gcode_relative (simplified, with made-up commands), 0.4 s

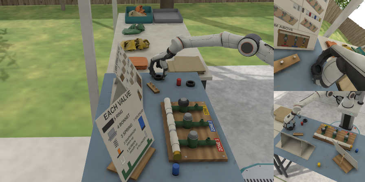R 781 -501 875, 0 0 -100, 78 -63 0, 55, tips 21 28 176, 34 104 178, 9 104 178, -14 57 94, -30 56 84. Base. Camera 887 1140 1723, 2 -86 -51, -100 -2 -1

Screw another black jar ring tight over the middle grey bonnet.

G91 G1 X0.0 Y0.0 Z0.0 A0.0 B0.0 C0.0 S38.2
M100 (thumb) 1.0 8.6 -1.3
M100 (index) -0.4 -2.3 -0.3
M100 (middle) 0.0 -2.9 -1.4
M100 (ring) -1.0 0.0 -3.7
M100 (little) -0.1 -0.2 -2.5
